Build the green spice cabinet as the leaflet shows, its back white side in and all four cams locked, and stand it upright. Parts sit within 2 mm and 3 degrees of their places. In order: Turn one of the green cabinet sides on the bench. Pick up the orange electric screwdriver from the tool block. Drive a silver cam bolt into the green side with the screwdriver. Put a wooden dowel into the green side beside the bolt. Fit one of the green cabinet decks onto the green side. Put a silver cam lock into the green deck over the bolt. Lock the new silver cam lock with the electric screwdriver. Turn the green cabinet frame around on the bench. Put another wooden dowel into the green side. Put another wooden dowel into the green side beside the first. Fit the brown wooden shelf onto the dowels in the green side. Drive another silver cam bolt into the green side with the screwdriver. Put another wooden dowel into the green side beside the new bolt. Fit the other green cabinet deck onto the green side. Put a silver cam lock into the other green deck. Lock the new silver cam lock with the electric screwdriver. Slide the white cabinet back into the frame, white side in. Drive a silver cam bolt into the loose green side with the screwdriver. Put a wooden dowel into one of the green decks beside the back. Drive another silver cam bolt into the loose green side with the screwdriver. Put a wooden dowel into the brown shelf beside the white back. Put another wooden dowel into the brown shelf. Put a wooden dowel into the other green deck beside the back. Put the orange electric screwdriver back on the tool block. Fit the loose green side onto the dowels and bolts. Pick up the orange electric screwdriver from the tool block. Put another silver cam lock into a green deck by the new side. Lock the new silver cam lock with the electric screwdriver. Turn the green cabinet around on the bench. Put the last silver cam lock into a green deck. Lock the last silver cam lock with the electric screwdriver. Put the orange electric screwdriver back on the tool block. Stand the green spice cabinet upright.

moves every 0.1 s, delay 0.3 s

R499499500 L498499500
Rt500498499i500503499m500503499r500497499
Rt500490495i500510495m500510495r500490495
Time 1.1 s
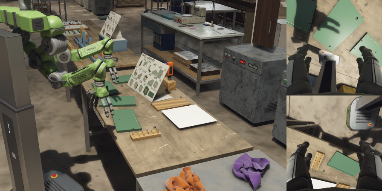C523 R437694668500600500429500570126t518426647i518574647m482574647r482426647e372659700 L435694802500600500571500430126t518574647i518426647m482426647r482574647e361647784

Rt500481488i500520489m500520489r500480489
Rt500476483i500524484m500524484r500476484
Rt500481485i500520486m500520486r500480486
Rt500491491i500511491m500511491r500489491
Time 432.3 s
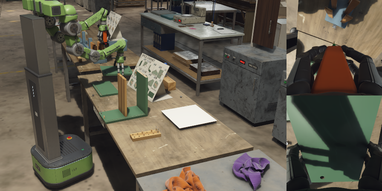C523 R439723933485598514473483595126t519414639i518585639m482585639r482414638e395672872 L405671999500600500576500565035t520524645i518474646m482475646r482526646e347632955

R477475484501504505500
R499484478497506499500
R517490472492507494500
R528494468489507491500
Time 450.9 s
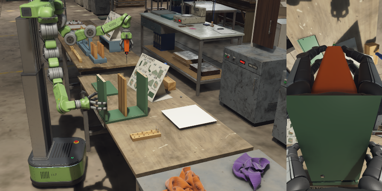C523 R430711741592500539539500408126t519409635i518590636m482590636r482410635e345680782 L461671920500600500600500509035t519525645i518474646m482475646r482526646e387632915

R493499498i500499500r500502501
R486499495
R476499491
R470499488
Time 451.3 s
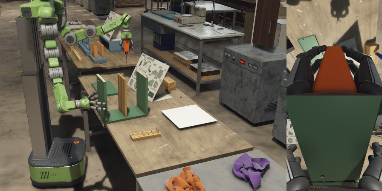C523 R430711741592500539539500408126t518403630i518597632m482597632r482402632e345680781 L461671920500600500600500509035t519525645i518474646m482475646r482526646e387632915

R474499489
R482499493t500500501
R491499497
R497499500
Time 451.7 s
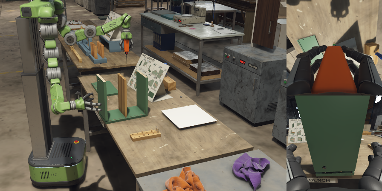C523 R420711737592500539539500408126t518403630i518596633m482597632r482403632e342680780 L461671920500600500600500509035t519525645i518474646m482475646r482526646e387632915

hold
hold
L498498501t500469485i499544477m499543477r499457478
R499494501e501493498 L498494501i499544477m499543477r499457478e501495500
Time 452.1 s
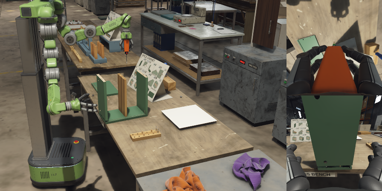C523 R416711735592500539539500408126t518403631i518596633m482597632r482403632e341680778 L461671920500600500600500509035t519525645i518474646m482475646r482526646e387632915

R499487501e501485498 L498486501i499544477m499543477r499457478e501487500
R499479501e501478499 L498478501i499544477m499543477r499457478e501479500
R498474501e500477500 L498473501i499544477m499543477r499457478e502475500
R498471501e500477501 L499471501i499544477m499543477r499457478e502473500
